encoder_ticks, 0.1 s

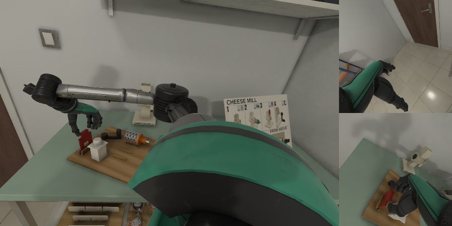R joints 89 68 -81 94 -127 107 -70, 504 -470 115, 0 0 -100, -1 -100 0, 42, tips 15 18 124, 21 75 125, 4 75 125, -12 76 122, -27 78 109. L joints 127 45 -59 92 86 -116 45, 434 205 495, 0 0 -100, -100 0 0, 96, tips 15 12 123, 21 -106 124, 4 -106 125, -13 -107 122, -28 -104 102. Torso joints 254. Base. Head -73 26. Camera 79 -88 476, 22 -86 -46, -95 -30 11
3065,2818,1121,3112,602,3262,1253,42,15,18,124,21,75,125,4,75,125,-12,76,122,-27,78,109,3488,2558,1372,3096,3022,730,2560,96,15,12,123,21,-106,124,4,-106,125,-13,-107,122,-28,-104,102,254,0,0,2048,1222,2340

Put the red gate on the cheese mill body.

3052,2819,1116,3112,597,3246,1262,35,15,22,124,21,72,125,4,72,125,-12,71,122,-27,73,109,3488,2558,1372,3096,3022,730,2560,96,15,12,123,21,-106,124,4,-106,125,-13,-107,122,-28,-104,102,254,0,0,2048,1223,2340
